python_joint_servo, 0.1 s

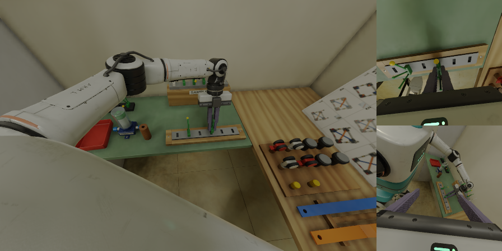R joints 32 69 24 131 -44 91 -39, 268 -194 416, 17 80 -57, 92 8 39, 128. L joints 84 14 -96 55 -72 87 68, 513 76 63, -30 -17 -94, 49 -87 0, 13. Torso joints 389. Base. Head 24 51. Camera 139 31 531, 57 25 -78, 41 -91 0
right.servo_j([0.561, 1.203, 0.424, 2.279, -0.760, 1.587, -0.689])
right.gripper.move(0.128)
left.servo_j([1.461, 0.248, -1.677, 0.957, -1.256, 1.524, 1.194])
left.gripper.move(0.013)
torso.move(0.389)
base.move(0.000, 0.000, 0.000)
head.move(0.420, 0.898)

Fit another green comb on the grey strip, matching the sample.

left.servo_j([1.461, 0.245, -1.677, 0.949, -1.255, 1.527, 1.187])
left.gripper.move(0.000)
